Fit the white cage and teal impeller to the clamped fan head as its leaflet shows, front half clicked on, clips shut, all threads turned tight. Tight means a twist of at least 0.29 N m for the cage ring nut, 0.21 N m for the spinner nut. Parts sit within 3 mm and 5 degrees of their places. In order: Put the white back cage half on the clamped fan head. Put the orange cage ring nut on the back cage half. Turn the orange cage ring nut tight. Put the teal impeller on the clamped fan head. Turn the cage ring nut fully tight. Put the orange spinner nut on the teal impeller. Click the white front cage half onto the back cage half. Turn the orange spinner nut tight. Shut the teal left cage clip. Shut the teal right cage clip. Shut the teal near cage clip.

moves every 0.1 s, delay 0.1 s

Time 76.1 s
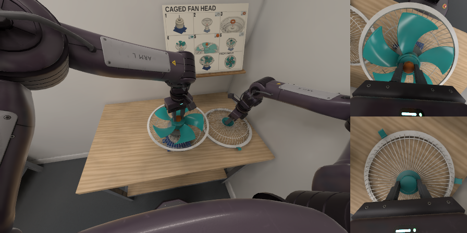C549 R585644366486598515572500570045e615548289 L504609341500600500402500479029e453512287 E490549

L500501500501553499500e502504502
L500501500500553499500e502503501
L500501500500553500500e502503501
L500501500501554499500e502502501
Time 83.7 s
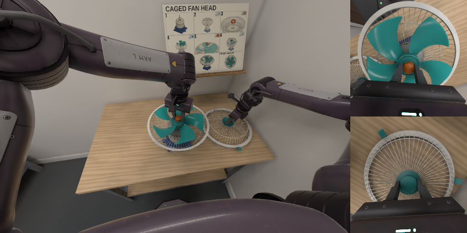C549 R585645366486598515572500570045e615548289 L504610341500600500415500553029e453512288 E490549

L501499498501552500500e502501500
L500499498500551500500e502503501
L500499498500551500500e502502500
L500499498500552500500e502502501
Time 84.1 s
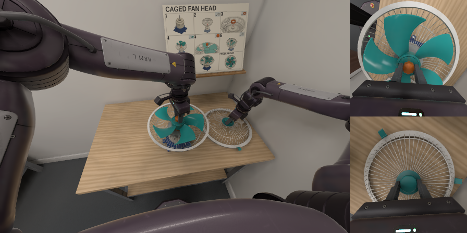C549 R585644366486598515572500570045e615548289 L504609341500600500478500598029e453511287 E490549

L500499498500552500500e502502501
L500499498500552499500e502502501
L500499498500551499500
L500499498500548500515
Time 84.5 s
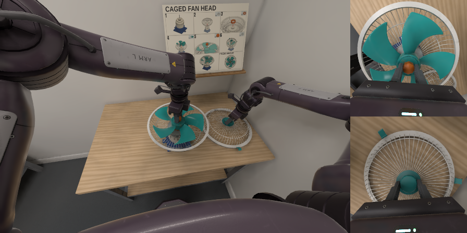C549 R585644366486598515572500570045e615548289 L504609341500600500554500584029e454510286 E490549

L500499498501532500500
L500499498501514500500
L500499498500504500500
hold
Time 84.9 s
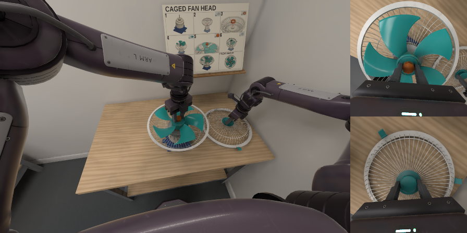C549 R585644366486598515572500570045e615548289 L504609341500600501583500556044e456508285 E490549

hold
R499498499
hold
hold
L499499499500478500500
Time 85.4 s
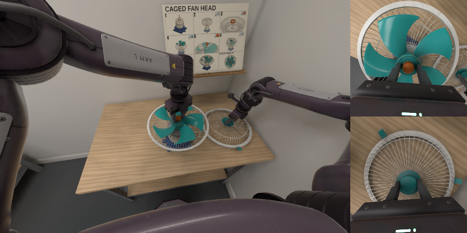C549 R585644366486598515572500569045e615548289 L504609341500600500583500556044e455508285 E490549

L499499499500456499500
L499500499500449499500
L498500499500449500500
L498499498500449500500
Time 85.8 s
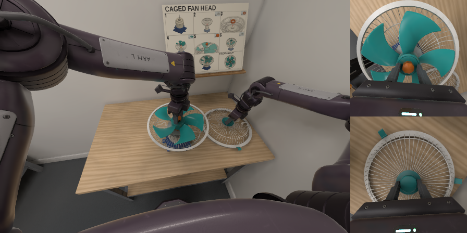C549 R585644366486598515572500569045e615548289 L504609341500600500525500597044e452513288 E490549

L499499498500449500500
L499499498500449500500
L499499498500449500500
L499499499500449500500
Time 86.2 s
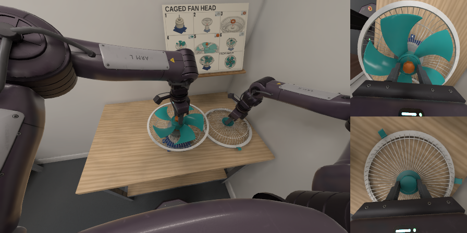C549 R585644366486598515572500570045e615548289 L504609341500600500449500586044e448519292 E490549

L499500498500449500500e501511505
L499500498500449500500e503507503
L499499498500449500500e503503501
L499499498500449500500e504501500
